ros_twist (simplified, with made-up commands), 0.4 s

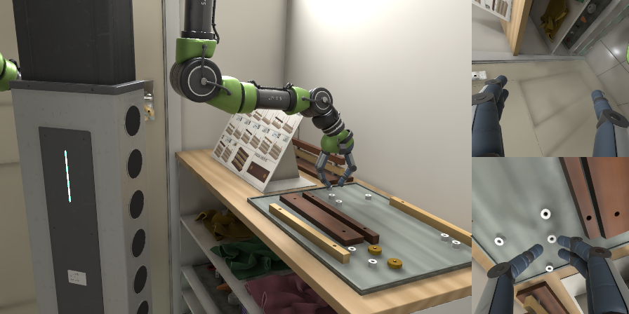R 299 -514 60, 0 0 -100, -34 94 0, 22, tips 0 -20 145, 12 19 147, -12 19 147. L 237 193 66, 76 -13 -64, -63 11 -77, 126, tips 0 75 145, 12 -74 147, -12 -74 147. Base. Camera -929 -583 475, 92 27 -28, 29 -96 2

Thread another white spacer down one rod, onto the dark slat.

right_twist: {linear: {x: 0.001, y: -0.001, z: -0.069}, angular: {x: 0.00, y: 0.00, z: 0.00}}
right_gripper: {position: 0.014}
right_thumb: {thumb_x: 0.000, thumb_y: 0.011, thumb_z: 0.000}
right_index: {index_x: 0.000, index_y: -0.011, index_z: -0.001}
right_middle: {middle_x: 0.000, middle_y: -0.014, middle_z: 0.000}
left_twist: {linear: {x: 0.000, y: 0.000, z: 0.000}, angular: {x: 0.00, y: 0.00, z: 0.00}}
left_gripper: {position: 0.126}
left_thumb: {thumb_x: 0.000, thumb_y: 0.000, thumb_z: 0.000}
left_index: {index_x: 0.000, index_y: 0.000, index_z: 0.000}
left_middle: {middle_x: 0.000, middle_y: 0.000, middle_z: 0.000}
cmd_vel: {linear: {x: 0.000, y: 0.000}, angular: {z: 0.000}}
